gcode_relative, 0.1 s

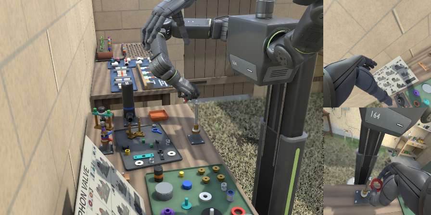R 324 -67 1056, -20 -30 -93, -83 56 -1, 16, tips 15 19 91, 14 58 92, 5 38 53, -8 36 47, -18 35 43. L 542 340 1383, 0 0 -100, -100 0 0, 81, tips 13 10 103, 18 -89 104, 3 -90 105, -11 -90 102, -24 -88 86. Base. Camera 745 993 1522, -25 -88 -40, -96 28 -3

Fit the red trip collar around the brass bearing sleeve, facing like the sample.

T1 G91 G1 X-7.5 Y-0.7 Z-2.3 A0.1 B0.2 C3.1 S1.4
T2 G91 G1 X-0.1 Y0.3 Z0.0
